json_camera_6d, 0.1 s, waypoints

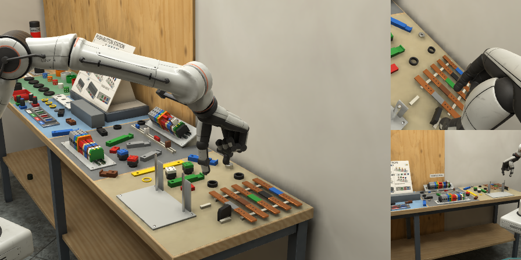R 58 89 1449, -2 93 36, 68 -25 69, 39, tips 21 25 177, 21 108 178, 9 62 105, -14 57 94, -30 56 84. Base. Camera 1532, 0 -94 -34
{"arm": {"position": [0.058, 0.089, 1.449], "rotation": [-0.735, -0.261, 0.626, 0.678, -0.253, 0.691], "gripper": 0.039, "thumb": [0.021, 0.025, 0.177], "index": [0.021, 0.108, 0.178], "middle": [0.009, 0.062, 0.105], "ring": [-0.014, 0.057, 0.094], "little": [-0.030, 0.056, 0.084]}, "base": [0.000, 0.000, 0.000]}

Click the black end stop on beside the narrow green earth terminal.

{"arm": {"position": [0.075, 0.130, 1.453], "rotation": [-0.747, -0.232, 0.623, 0.665, -0.261, 0.700], "gripper": 0.039, "thumb": [0.021, 0.024, 0.177], "index": [0.021, 0.108, 0.178], "middle": [0.009, 0.062, 0.104], "ring": [-0.014, 0.057, 0.093], "little": [-0.030, 0.056, 0.084]}, "base": [0.000, 0.000, 0.000]}
